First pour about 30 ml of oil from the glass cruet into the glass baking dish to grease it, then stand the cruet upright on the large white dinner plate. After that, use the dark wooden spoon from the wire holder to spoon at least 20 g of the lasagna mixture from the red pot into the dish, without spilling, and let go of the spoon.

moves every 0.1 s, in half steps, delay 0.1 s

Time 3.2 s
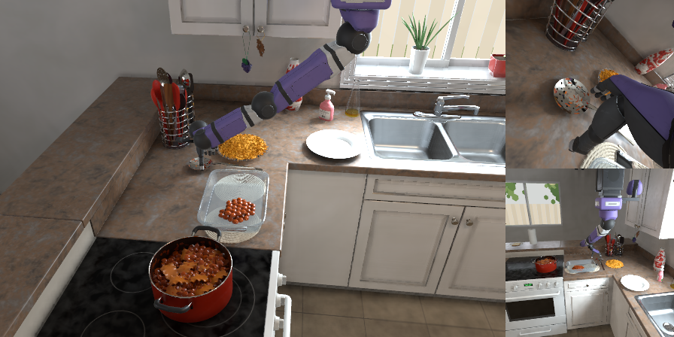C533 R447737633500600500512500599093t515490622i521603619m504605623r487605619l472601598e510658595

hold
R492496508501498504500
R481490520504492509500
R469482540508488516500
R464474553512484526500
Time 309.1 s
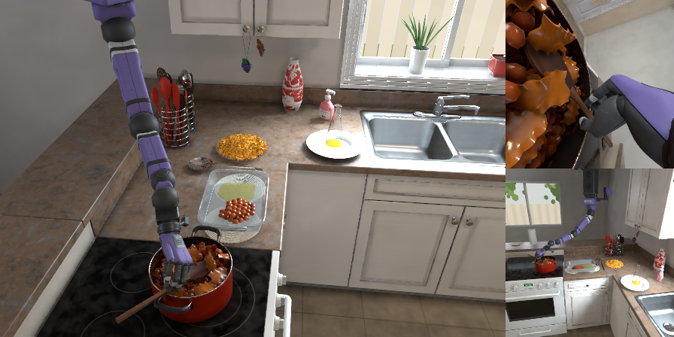C533 R441723451467582454573492432022t515529622i522566623m504566623r488566620l472570608e408664568

hold
hold
hold
Rt500506500i499493499m500495500r500494500
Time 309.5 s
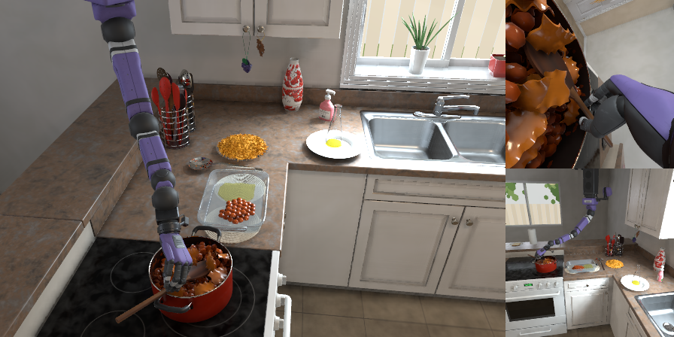C533 R441723451467582454573492432022t515529622i522566623m504566623r488566620l472570608e408664568

hold
Rt500506500i500494499m500495500r500494500
Rt500505500i500495499m500495500r500494500
Rt500502500i500495499m500495500r500494500
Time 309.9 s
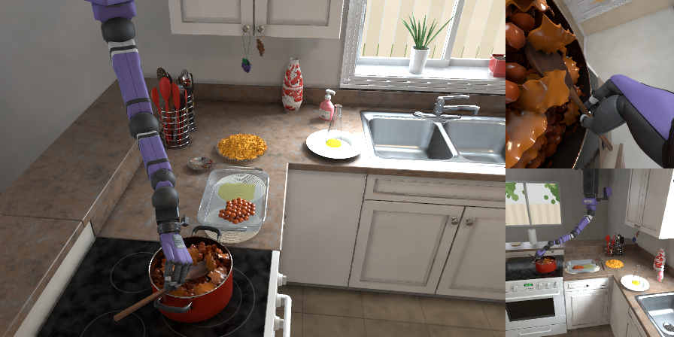C533 R441723451467582454573492432011t515534622i521559622m504562623r488561620l472570608e408664568

Rt500499499i500501500m500495500r500494500
Ri500501500m500495500r500495500l500505500
Rm500495500
Rt501506498i500497499m500500499
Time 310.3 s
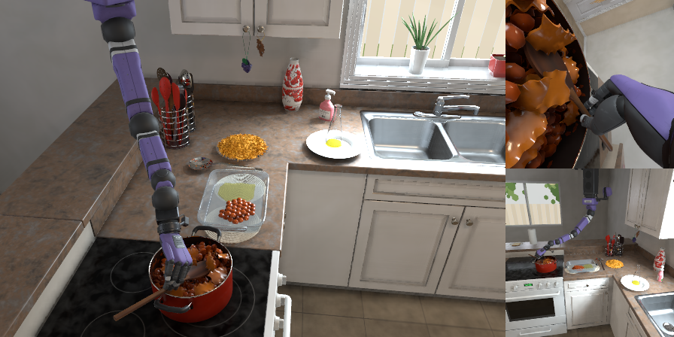C533 R441723451467582454573492432009t515534622i521559622m504556623r488553620l472572608e408664568

Rt501511497i500495499m500500499
hold
Rm501498499
Ri499494498m501497498
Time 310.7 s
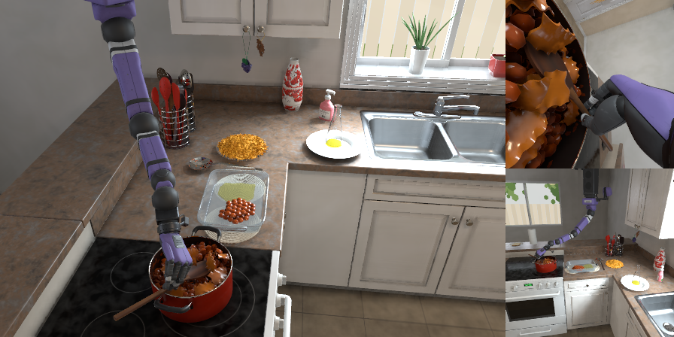C533 R441723451467582454573492432006t515536621i521558622m504556623r488552620l472575608e408664568

Rm500496498
Rm500497499
hold
hold
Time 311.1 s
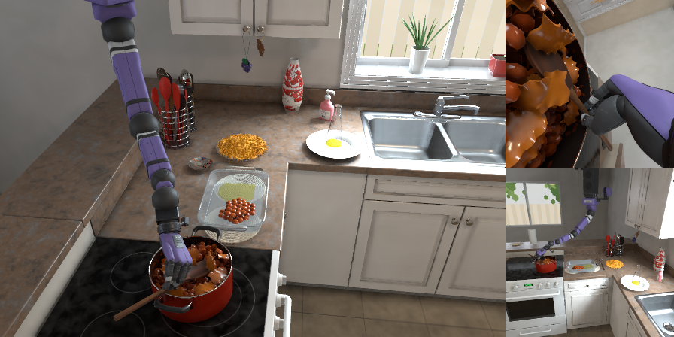C533 R441723451467582454573492432006t515536622i521558622m504556622r488552620l472575608e408664568

hold
hold
hold
hold
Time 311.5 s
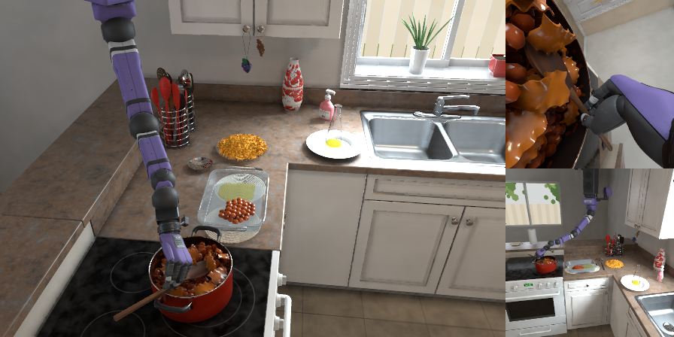C533 R441723451467582454573492432006t515536622i521558622m504556623r488552620l472575608e408664568

R498494501500506500500
R492486506500512500500
R491486512500520500500
R488492516500524500500
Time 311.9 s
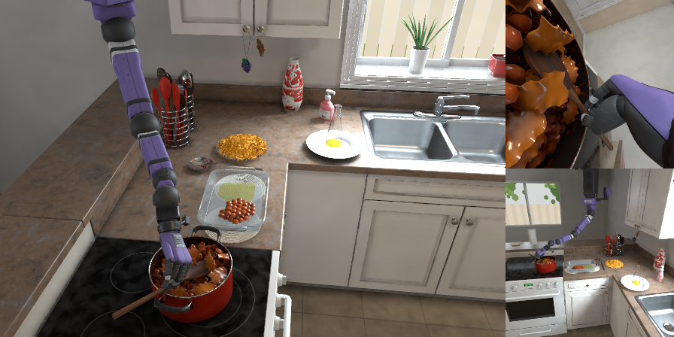C533 R441722452465582456570492429006t515536622i521558622m504556623r488552620l472575608e408664569

R489496518500526500500t502509497
R487496517500528502500t502511497i500494499
R489498518500528502500t502512496i500493498m500497498l501499500
R491498518500528502500m500496498
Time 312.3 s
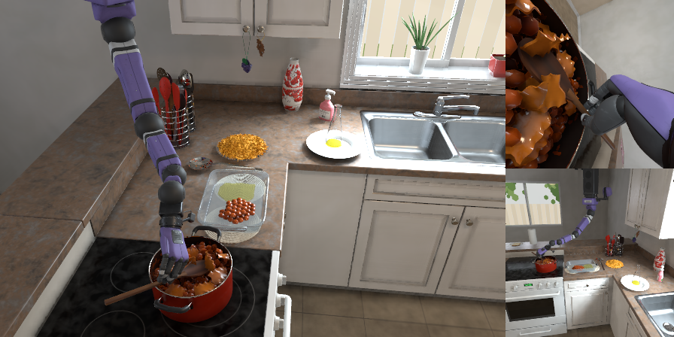C533 R438721455459583462558491419006t515536622i521557622m504556623r488552620l472575608e412665571

R489500520500526500500t502512495i500492497
R493498519500526500500t502511496i500493498m500497499l500499500
R493500519500524500500t501509497m500499500
R496502517500524502500t501507498l500499500
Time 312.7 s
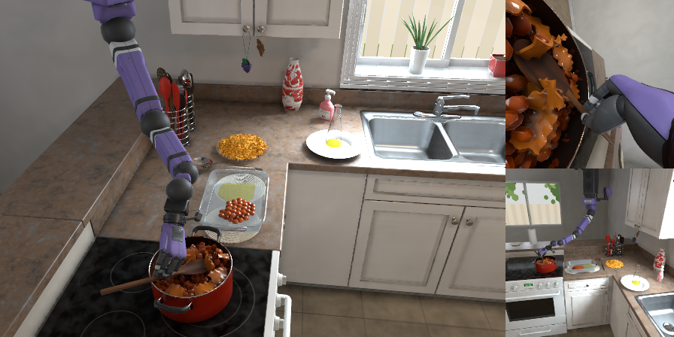C533 R435721460452583471540491409002t515539621i521557621m504554621r488552620l473574608e417663572

R494506515500520502500t501506498m500499500l500498500
R495506511502518500500t500501500i500499500m500500501r500499500
R496508509502510500500
Rt500503499i499496499m500499500r500500499l500499500
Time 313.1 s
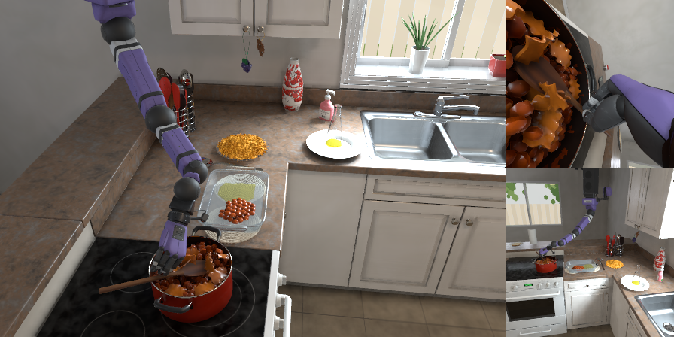C533 R435721463448582478527491404000t516544620i521555621m504553622r488551620l472572608e422657570

Rt501505498i499495498m500498499r500501500l500499500
Rt501506498i500494498m500497499l500498500
R500500500500500500500t501507497i500494498
Rt501507497i500493498l500498500
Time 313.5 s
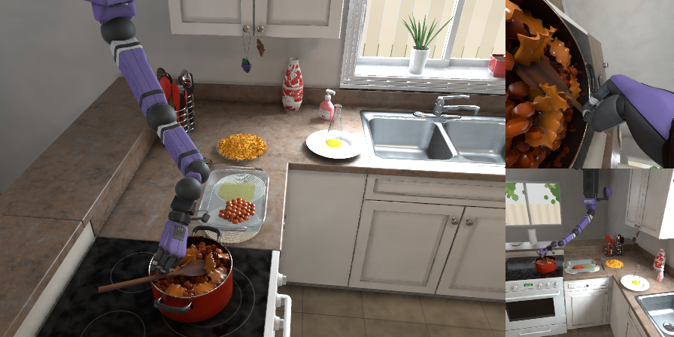C533 R435721463447582479525491404000t515545620i521555621m504552622r488552620l472570608e423656570

R500502502t501502499i500496499m501500500r500497500l500499500
Rr500499500
Rt501504499i499496499m500499500l500499500
Rt500500501i499498499m499500500
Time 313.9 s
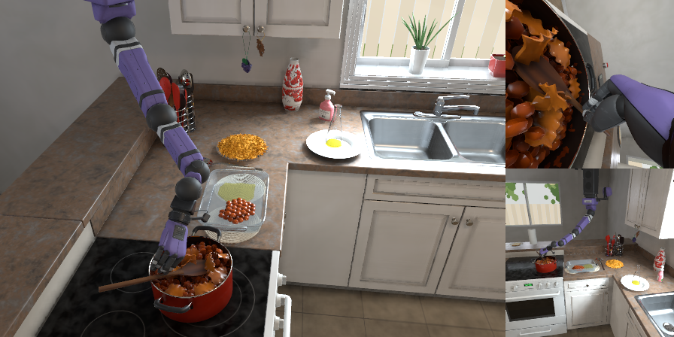C533 R435721463448582479525491404000t515544620i521554621m505552622r488550620l472569608e423656570

Rr500501500
hold
Rm500499500l500499500
hold
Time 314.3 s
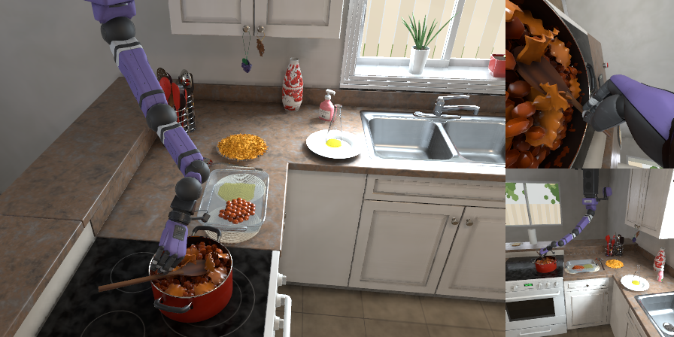C533 R435721463448582479525491404000t515543621i521554621m504552622r488551620l472568608e423657570

hold
hold
hold
hold
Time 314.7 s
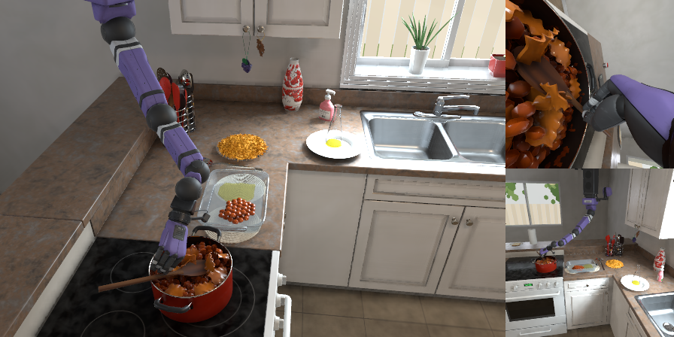C533 R435721463448582479525491404000t515543621i521554621m504551622r488552620l472567608e423657570

hold
hold
hold
hold
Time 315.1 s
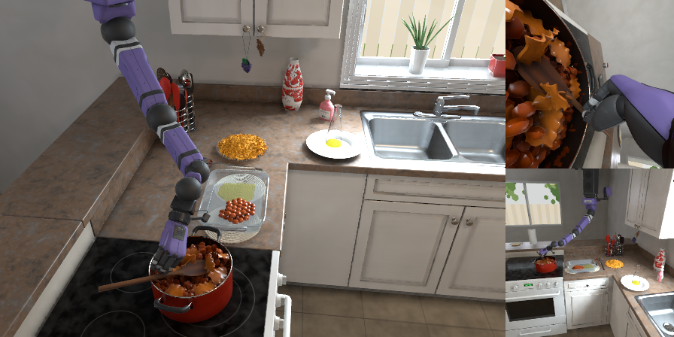C533 R435721463448582479525491404000t515543621i521554621m504551622r488552620l472567608e423657570

hold
hold
hold
hold
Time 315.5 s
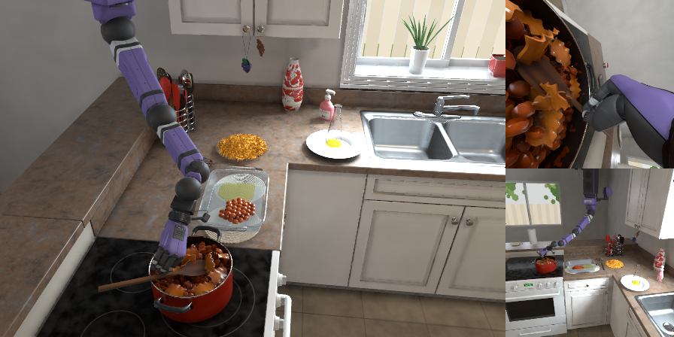C533 R435721463448582479525491404000t515543621i521554621m504551622r488552620l472567608e423657570

hold
hold
hold
hold
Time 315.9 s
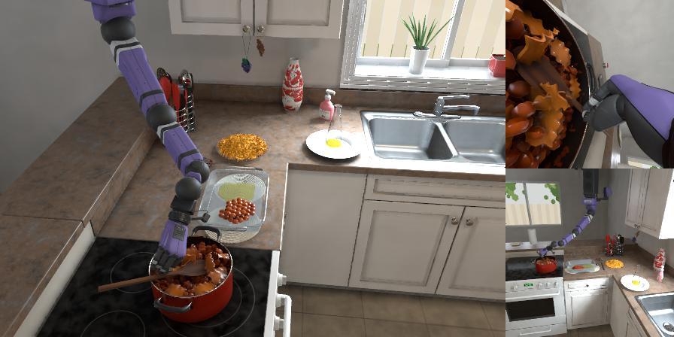C533 R435721463448582479525491404000t515543621i521554621m504551622r488552620l472567608e423657570

hold
hold
hold
hold
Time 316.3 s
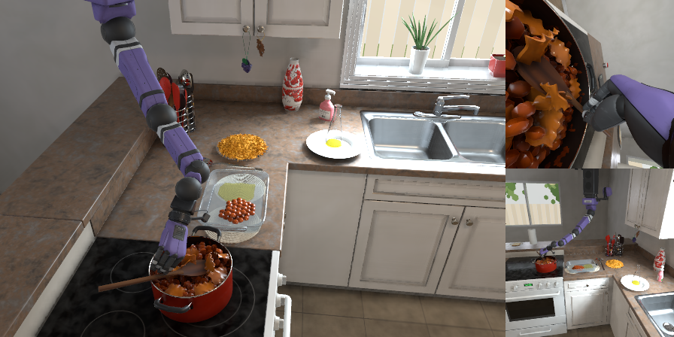C533 R435721463448582479525491404000t515543621i521554621m504551622r488552620l472567608e423657570

hold
hold
hold
hold
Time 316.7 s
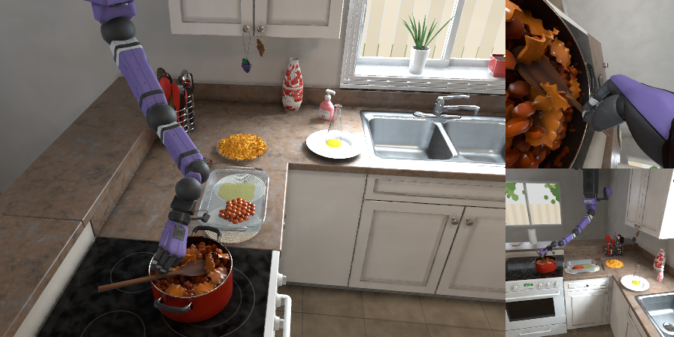C533 R435721463448582479525491404000t515543621i521554621m504551622r488552620l472567608e423657570

hold
hold
hold
hold
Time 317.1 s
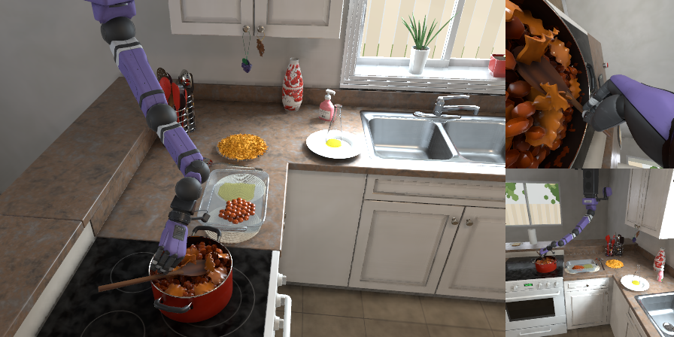C533 R435721463448582479525491404000t515543621i521554621m504551622r488552620l472567608e423657570

hold
hold
hold
hold
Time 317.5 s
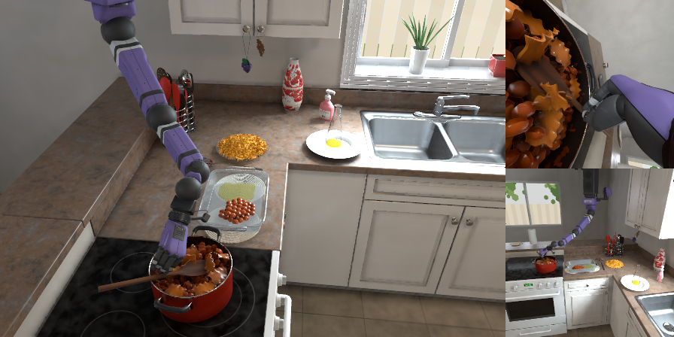C533 R435721463448582479525491404000t515543621i521554621m504551622r488552620l472567608e423657570

hold
hold
hold
hold
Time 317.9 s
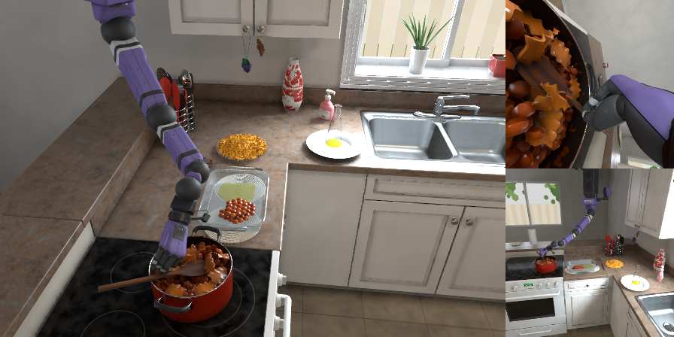C533 R435721463448582479525491404000t515543621i521554621m504551622r488552620l472567608e423657570

hold
hold
hold
hold
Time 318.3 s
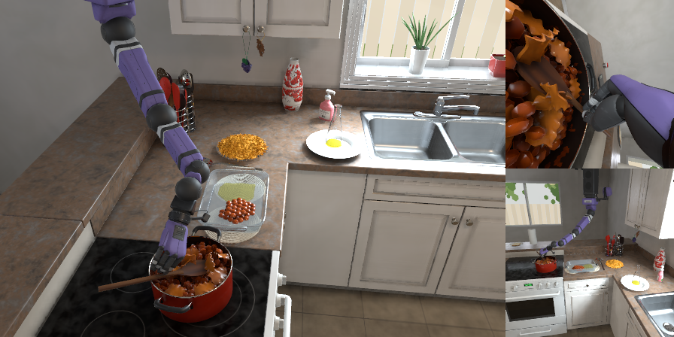C533 R435721463448582479525491404000t515543621i521554621m504551622r488552620l472567608e423657570

hold
hold
hold
hold
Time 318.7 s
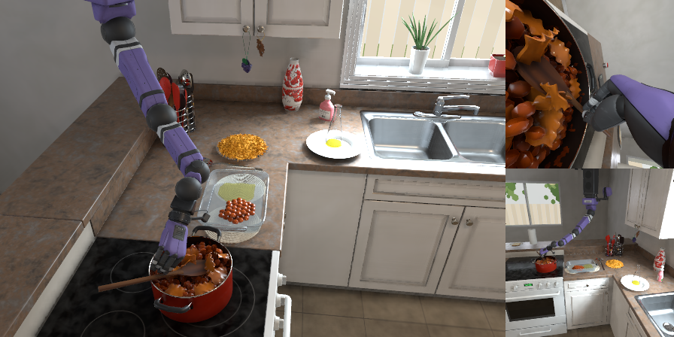C533 R435721463448582479525491404000t515543621i521554621m504551622r488552620l472567608e423657570

hold
hold
hold
hold
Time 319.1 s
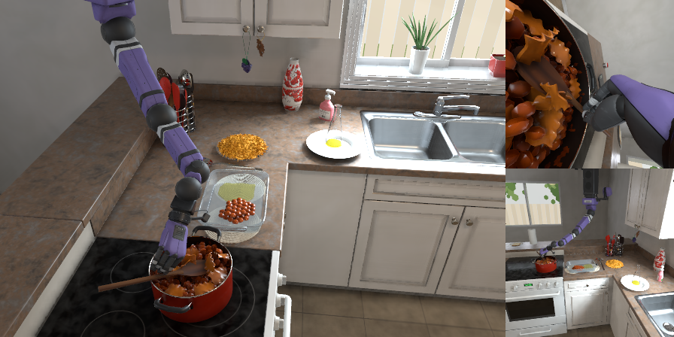C533 R435721463448582479525491404000t515543621i521554621m504551622r488552620l472567608e423657570

hold
hold
hold
hold
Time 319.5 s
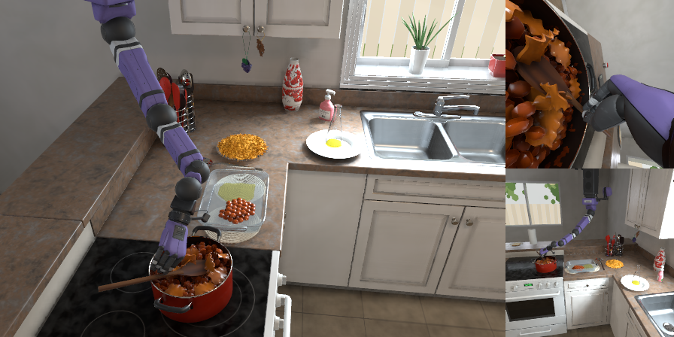C533 R435721463448582479525491404000t515543621i521554621m504551622r488552620l472567608e423657570

hold
R500482500r500501500
R498464500t500496500i501503501m500506501r499506500l500502500
R495450497501498496500t500487501i501511502m500514501r500511501l500504500
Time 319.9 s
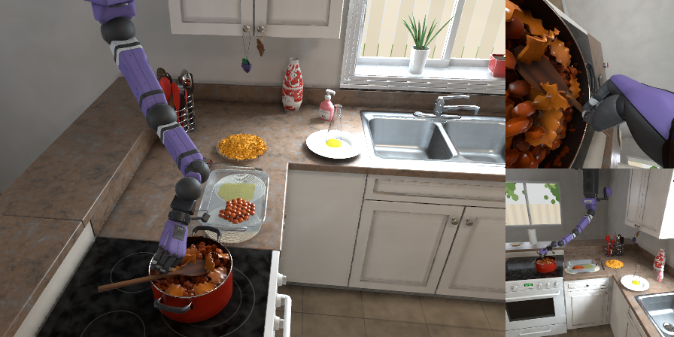C533 R435720463447582479525491404000t515543621i521554621m504551622r488552620l472567608e423657570

R485452494504496493500t500483501i500515502m500518501r500517500l500505500
R466468489508494484500i500512501m500511499r500514500
R450486485513492474500i500506500m500506499r500507499
R438498483514488470500r500502499
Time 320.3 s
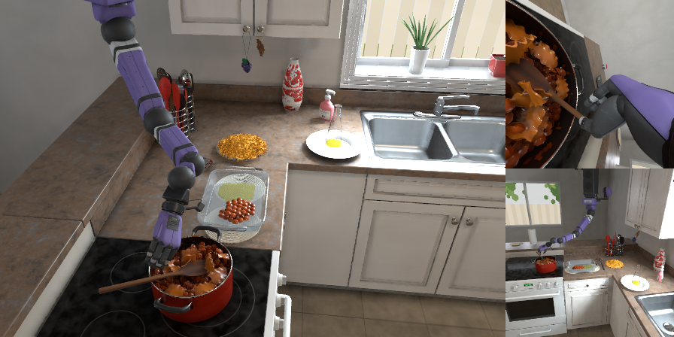C533 R432711462453586480527492404026t515528622i521568623m504568623r487568620l472572608e418662572

R438500483514488468500
R440500483514488468500
R446500484512490470500
R457502489510492478500
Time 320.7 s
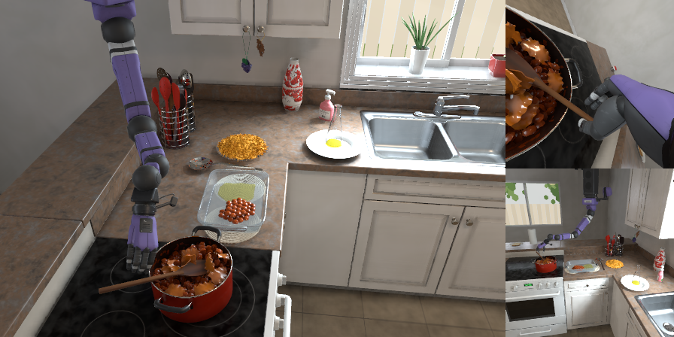C533 R421711459473595486533495406030t515525622i521570623m504570623r487570619l472572608e403668571

R470502495506494483500
R486500497504496491500
hold
hold
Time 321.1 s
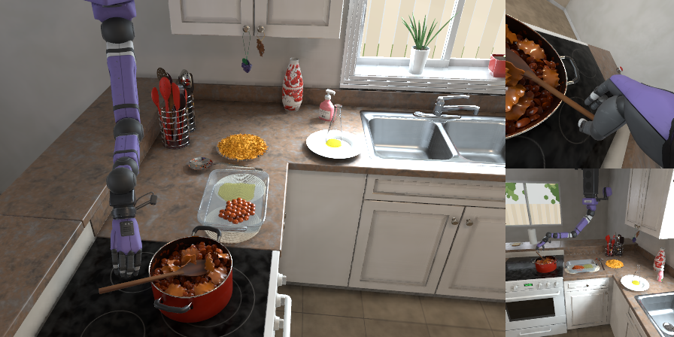C533 R414711457484598490537496407030t515525622i521570623m504570623r487570619l472572608e393669569

hold
hold
hold
Ri500501500
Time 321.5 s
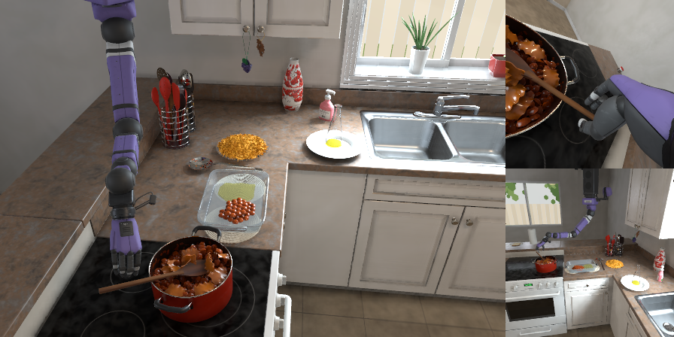C533 R414711457485598490537496407030t515525622i521570623m504570623r487570619l472572608e393669569

Rt515505500i500512500m500505501r500501500
Rt539524493i502537494m500523503r499512501l499504500
Rt549544479i504554482m500554494r497539497l495518496
Rt535557463i505551474m501565480r496553487l491532488
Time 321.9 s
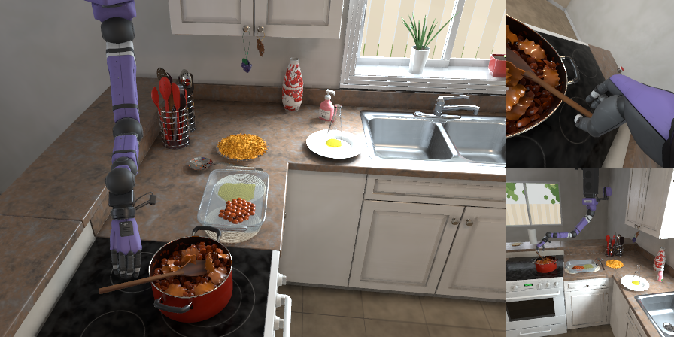C533 R414711457485598490537496407033t524528623i521578623m504573623r487571619l472573608e393669569

Rt501558458m501553472r496555473l491538478
Rt489538470i501513488l493530477
Rt490517486i500506494m500507493r500512490l498513488
Rt495505496i500497502m500497503
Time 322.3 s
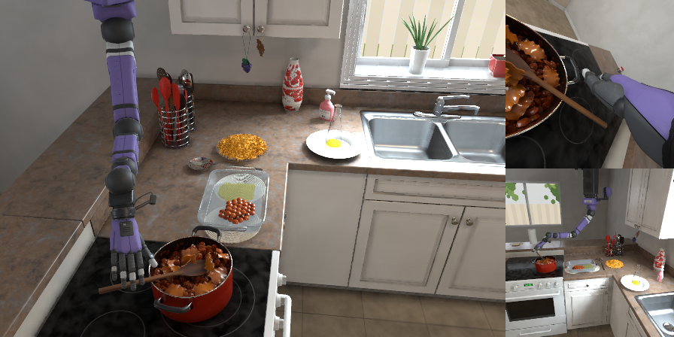C533 R414711457485598490537496407028t562598578i526636597m504647600r482637598l461615588e393669569

Rt500499502i499480513m500483513r501493506l500499501
Rt504495504i498465515m500465517r502475514l501488509
Rt504495505i498463509m500455512r503460514l504473513
Rt505495503i498474503r502462508l505464509
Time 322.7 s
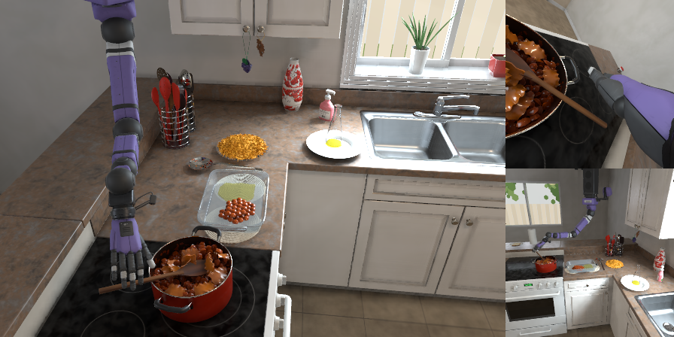C533 R414711457485598490537496407008t559601576i525618608m504630613r484629604l461615587e393669569

Rr501473500l504474503
Rt502498501i499493499m500491498
Rl501494499
hold
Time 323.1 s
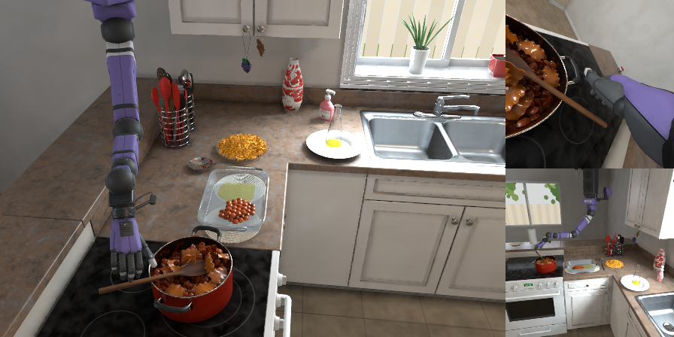C533 R414711457485598490537496407000t564596579i523591611m504596617r486588611l466580597e393669569

hold
hold
hold
hold
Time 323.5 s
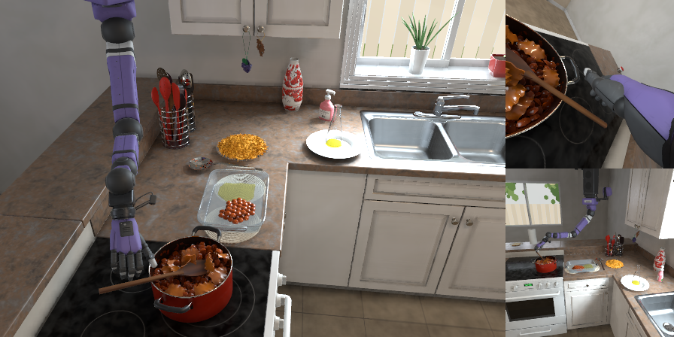C533 R414711457485598490537496407000t564596580i523589610m504592616r486587611l467577596e393669569

hold
hold
hold
hold
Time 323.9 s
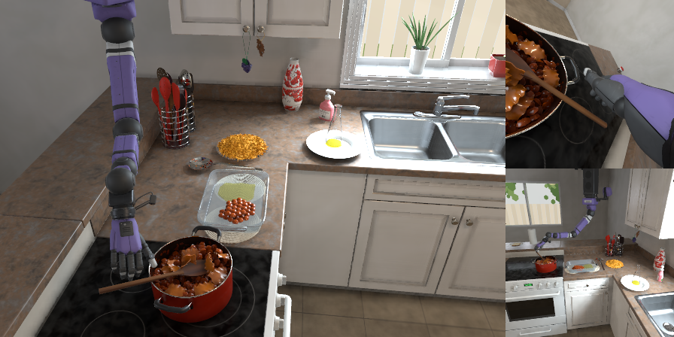C533 R414711457485598490537496407000t564596580i523589610m504592616r486587611l467577596e393669569

hold
hold
hold
hold
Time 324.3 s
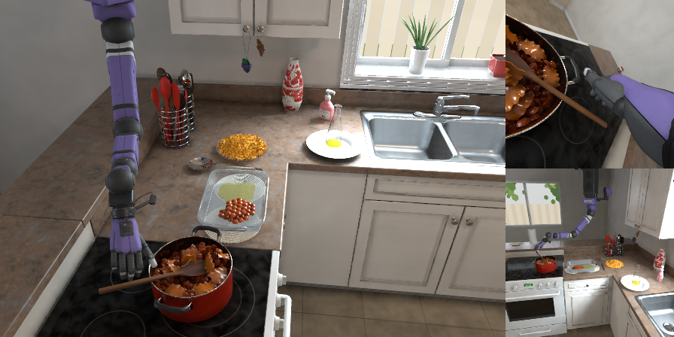C533 R414711457485598490537496407000t564596580i523589610m504592616r486587611l467577596e393669569

hold
hold
hold
hold
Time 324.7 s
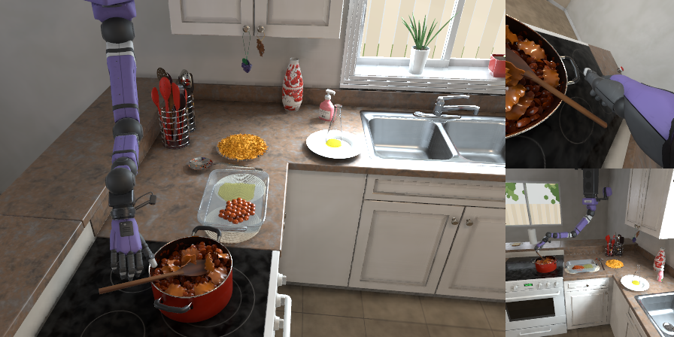C533 R414711457485598490537496407000t564596580i523589610m504592616r486587611l467577596e393669569

hold
hold
hold
hold
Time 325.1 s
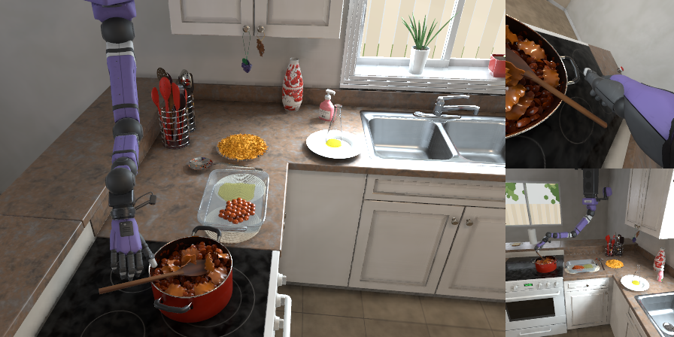C533 R414711457485598490537496407000t564596580i523589610m504592616r486587611l467577596e393669569

hold
hold
hold
hold
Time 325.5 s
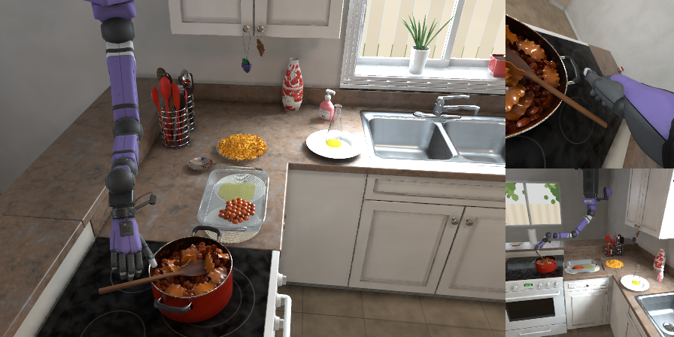C533 R414711457485598490537496407000t564596580i523589610m504592616r486587611l467577596e393669569

hold
hold
hold
hold
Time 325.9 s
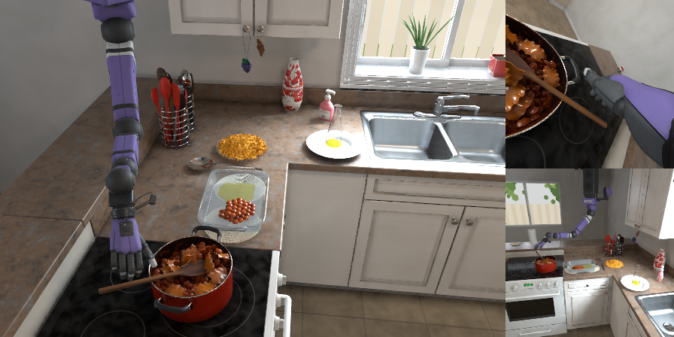C533 R414711457485598490537496407000t564596580i523589610m504592616r486587611l467577596e393669569

hold
hold
hold
hold
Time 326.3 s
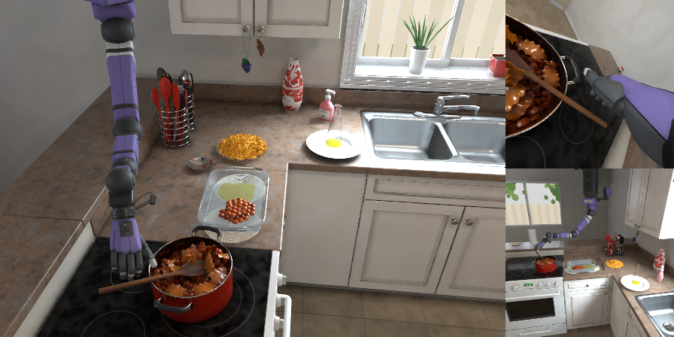C533 R414711457485598490537496407000t564596580i523589610m504592616r486587611l467577596e393669569

hold
hold
hold
R494506492506498500500
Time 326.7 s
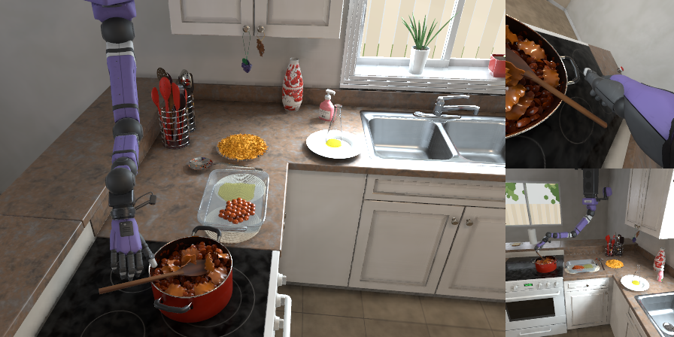C533 R414711457485598490537496407000t564596580i523589610m504592616r486587611l467577596e393669569

R487512484514498501500
R481516477518498502500
R484520480520496503500
R485526486516496502500
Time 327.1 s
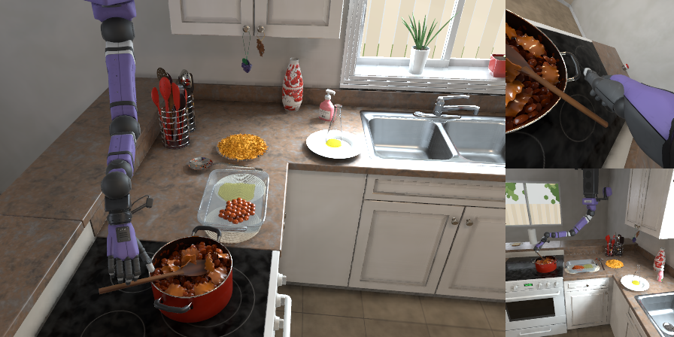C533 R412713455484599498538504408000t564596580i523589610m504592616r486587611l467577596e393663563

R488528491510498500500
R490536500
R492534500
R495534503
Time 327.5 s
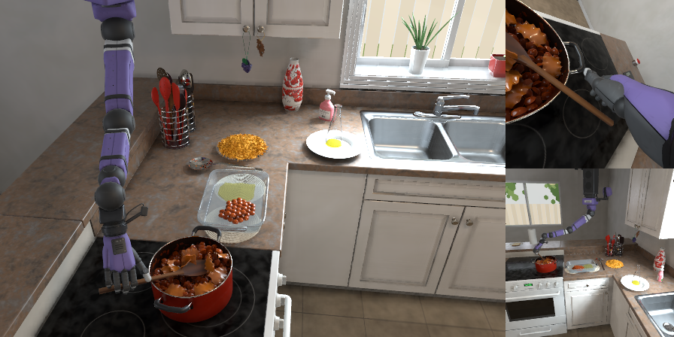C533 R410719453483598505540512409000t564596580i523589610m504592616r486587611l467577596e391654556

R495532503
R495524503
R495520503
R495518503
